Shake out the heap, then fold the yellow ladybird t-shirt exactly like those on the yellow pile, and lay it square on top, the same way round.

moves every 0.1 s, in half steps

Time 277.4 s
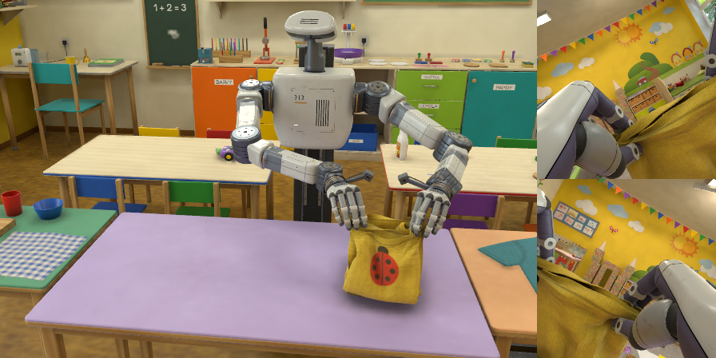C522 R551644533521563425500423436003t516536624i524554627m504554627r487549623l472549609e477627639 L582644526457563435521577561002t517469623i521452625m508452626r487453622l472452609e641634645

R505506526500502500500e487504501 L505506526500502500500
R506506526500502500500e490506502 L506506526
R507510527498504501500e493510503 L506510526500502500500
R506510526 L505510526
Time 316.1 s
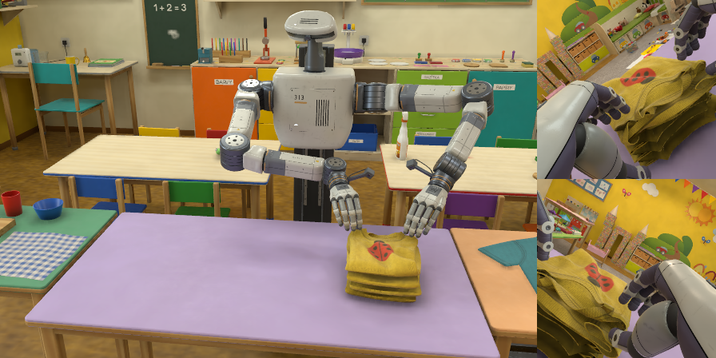C522 R555665572516578440498439421031t515523624i521570625m504570625r488568622l472571609e467634642 L594667571467591476545538581070t515496625i521411626m504410625r488410622l473410609e662599663

R502494506r500503500e501492497 L501478502498498501500
R501494508e499494498 L499478503
R503494512e499496498 L499476503499498503500
R502494514e497498499 L501476502
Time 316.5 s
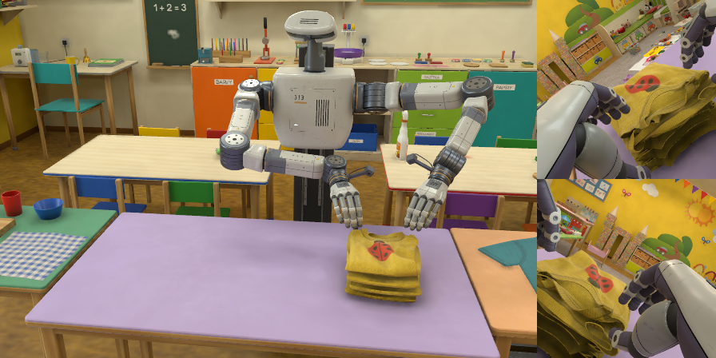C522 R556664574516578440498439421030t515524624i521570625m504570625r488570622l473572609e467633641 L594662571467591474544539581070t515496625i521411626m504410625r488410622l473410609e662595665

R502490514502500499500 L501476502
R502486514506500500500 L501476502498500501500
R502482514506500500500 L499476503
R502478514506500500500 L502478504498498501500
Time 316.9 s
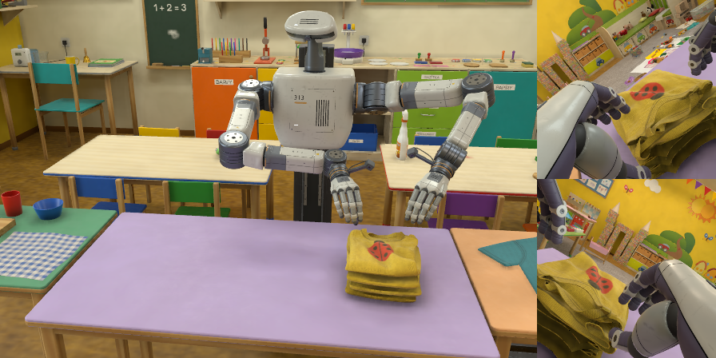C522 R556661577516580442498442419030t515524624i521570625m504570625r488570622l473572609e467632641 L594657572466590473543540581070t515496625i521411626m504410625r488410622l473410609e662592666

R501474513506500500500 L500478504
R500468511506500500500 L499480503
R501468508506500500500 L499482503498500501500
R502470506506500500500e501474493 L501484502498498501500
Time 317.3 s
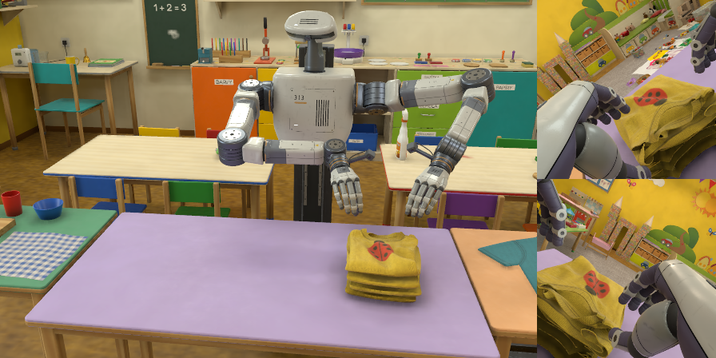C522 R556655579516582446498445416030t515524624i521570625m504570625r488570622l473572609e466630640 L594653572466590472543541581070t515496625i521411626m504410625r488410622l473410609e662589667

R502472506506500500500e500476494 L502486504
R500476504504500500500 L502488504
R499484503504500500500 L500492504498498501500
R500488500504500500500 L499494503
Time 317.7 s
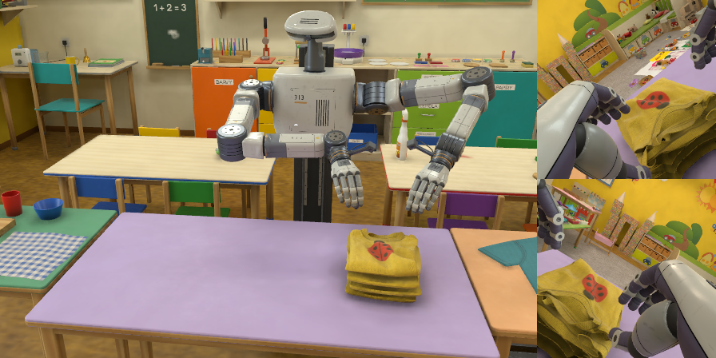C522 R556651580516584449498448414030t515524624i521570625m504570625r488570622l473572609e466626639 L594651573466589471542542581070t515496625i521411626m504410625r488410622l473410609e663588669

R502494499504500500500
L501500502
R500500500
hold
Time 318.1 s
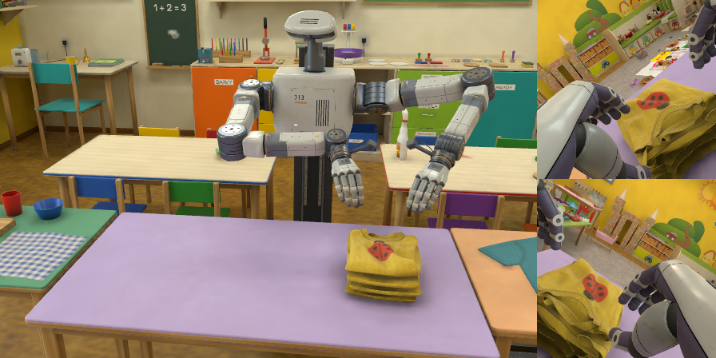C522 R557650580516585450498450414030t515524624i521570625m504570625r488570622l473572609e466625639 L594651573466589470541542581070t515496625i521411626m504410625r488410622l473410609e663588669

hold
hold
R495498504t500488500i500512500m500511500r500511500l500510500 L502498504t500505500i500495500m500495500r500495500l500495498
R490494508t500476500i500523500m500523500r500524500l500520499 L504496509498500501500
R483490516t500478500i500522500r500522500l500519498 L505492517r500496500
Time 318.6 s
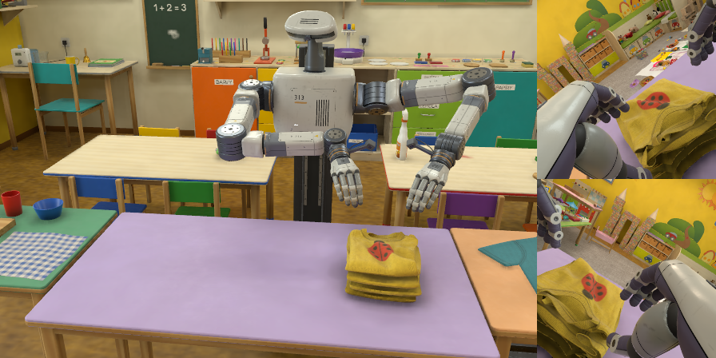C522 R556650581516585450498450414053t515513625i521582626m504581626r488581622l472583609e465625639 L594651574466589470541543580077t515499625i521407626m504407625r487407622l473407608e664589671

R477486523501500502500m500513500 L507490523496498500500
R467482529 L508488529496496500500
R462478533503500501500 L511484532494496500500e531554552
R458478535503500501500t500499500e457484507 L512484534494496500500e526554552
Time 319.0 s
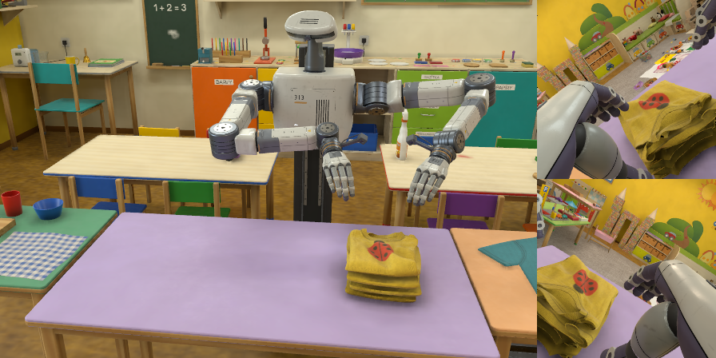C522 R549647587516586451498450413079t515500624i521594626m504594626r488594622l472593607e459624640 L596648579466588467540546580080t515501625i521406626m504406625r487405622l473406607e669596679

R458480535503500503500e457482507 L512486534e523544549
R455480532e456484510 L509486533496498500500e517538545
R454480530 L509486531496498500500
R453482528503500501500 L508486529494496500500
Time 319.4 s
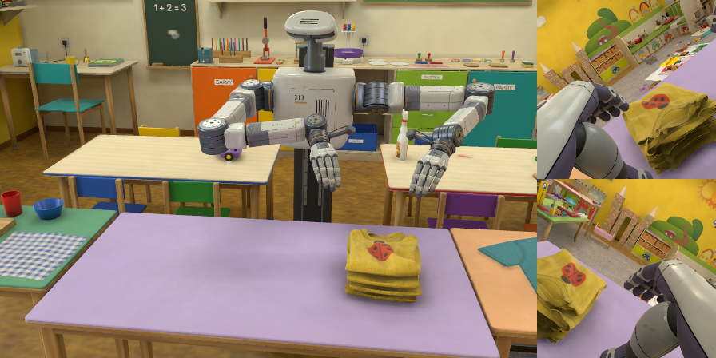C522 R540642593515586452499451413080t515499625i521594626m504594626r488594622l472593607e450621642 L598645586467587463538548579080t515501625i521406626m504406625r487405622l473406607e672604688

R453484526503500503500 L508484525
R452486525 L508488525496498502500
R452486525501502502500e458486518 L507488523496498502500
R450488525503502501500 L507488523496498500500
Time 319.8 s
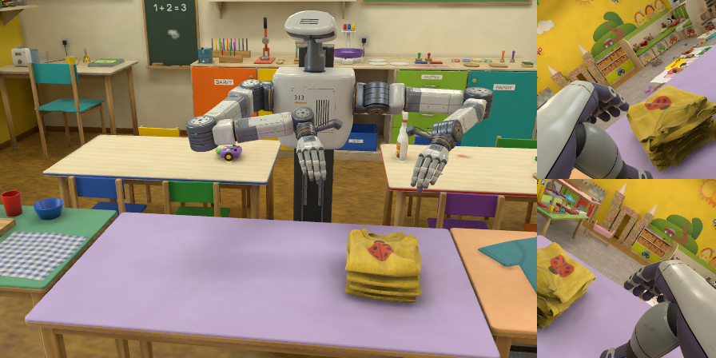C522 R531639599513587453499452412080t515499625i521594626m504594626r488594622l472593607e441620646 L600642591467585459536551578080t515501625i521406626m504406625r487405622l473406607e674609695

R449486523503502503500 L507488521496496500500e505514528
R449488524 L507490521496496502500e505508528
R448488522503502503500 L506490519496498502500
R448488522 L506490519496498500500
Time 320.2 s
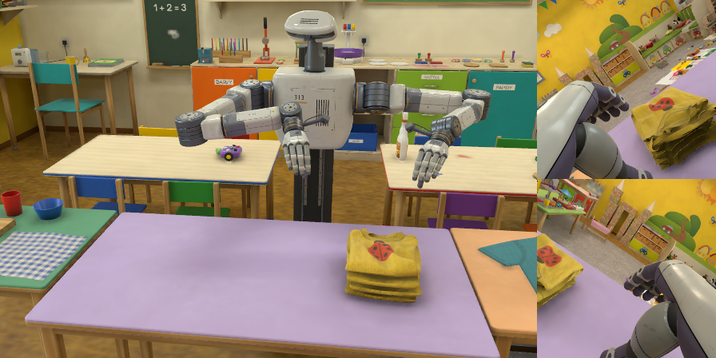C522 R521637603512588454499454411080t515499625i521594626m504594626r488594622l472593607e431617651 L601640595468584456534553577080t515501625i521406626m504406625r487405622l473406607e674611701

R448488520 L505488517496498500500
R446490521503502501500e448486537 L505490517497496499500
R443490520503502503500 L505490517498496501500
R445490519503502503500 L504490516496498502500
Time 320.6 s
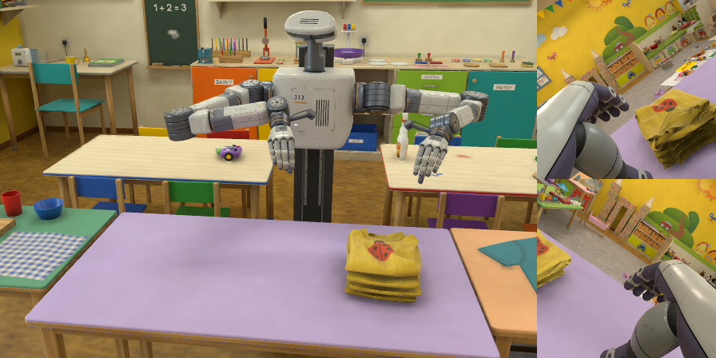C522 R509635608510589456498456410080t515499625i521594626m504594626r488594622l472593607e422615658 L603638599469583453532555577080t515501625i521406626m504406625r487405622l473406607e675614706

R446492516 L505492513496498502500
R451494512501502502500 L502494510497498499500
R459496511501502502500 L501496508
R470498506503502501500 L502496504
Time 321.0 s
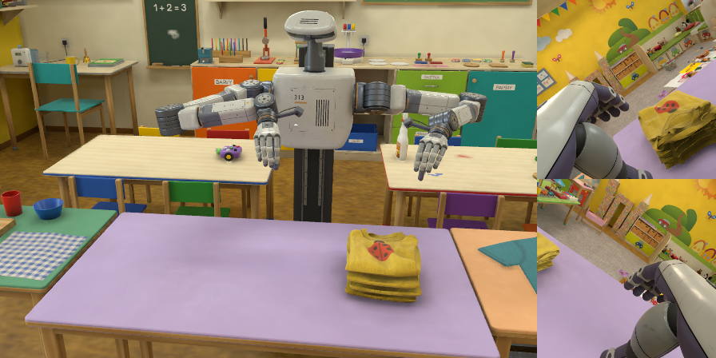C522 R499633611508590456498456410080t515499625i521594626m504594626r488594622l472593607e413614667 L603636601469582451531557576080t515501625i521406626m504406625r487405622l473406607e674615709

R480498504 L501498502498500501500
R490498502
hold
hold
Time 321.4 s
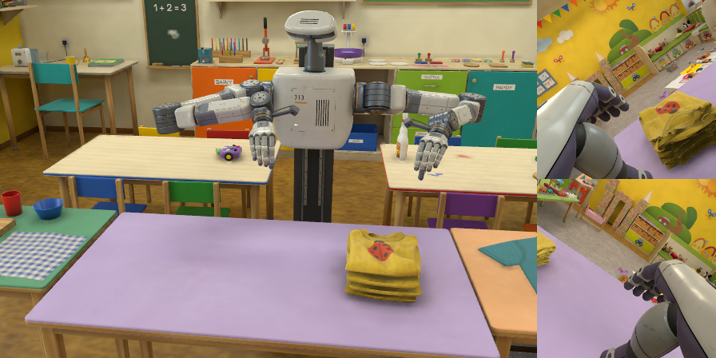C522 R496633611508590457497457410080t515499625i521594626m504594626r488594622l472593607e411614669 L603636601469581451531558575080t515501625i521406626m504406625r487405622l473406607e674616710

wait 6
L501500502
hold
hold
hold
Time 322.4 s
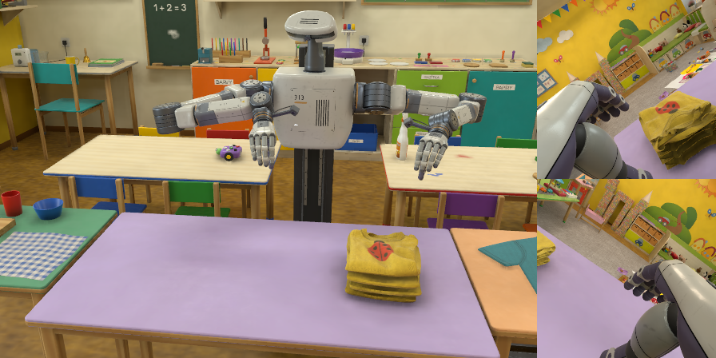C522 R496633611508590457497457410080t515499625i521594626m504594626r488594622l472593607e411614669 L604636601469581451531558575080t515501625i521406626m504406625r487405622l473406607e674616710

hold
hold
hold
hold
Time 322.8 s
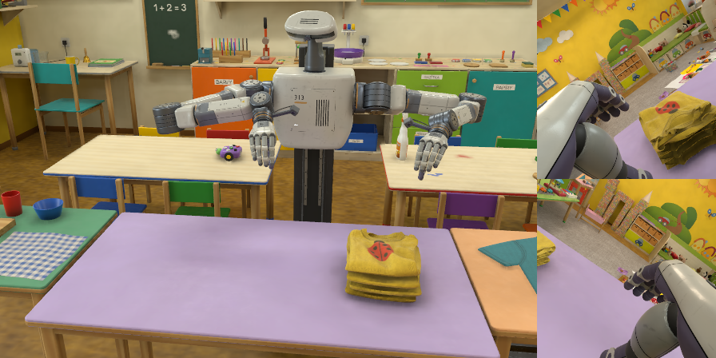C522 R496633611508590457497457410080t515499625i521594626m504594626r488594622l472593607e411614669 L604636601469581451531558575080t515501625i521406626m504406625r487405622l473406607e674616710

done
